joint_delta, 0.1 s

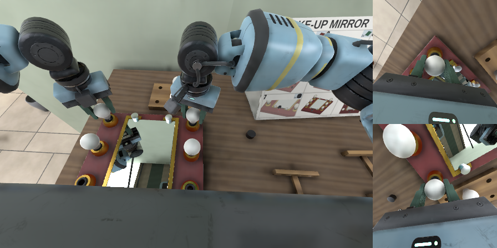R joints 121 16 -88 103 -90 91 -72, 447 -10 880, -1 0 -100, 36 93 0, 43. L joints 136 57 -107 118 95 -83 87, 454 271 880, 0 1 -100, 47 -88 -1, 42. Torso joints 348. Base. Camera 202 2 1234, 52 2 -85, 4 -100 0

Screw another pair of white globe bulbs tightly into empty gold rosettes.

R496501501501496500715497 L484502516504492494275498 B500500500
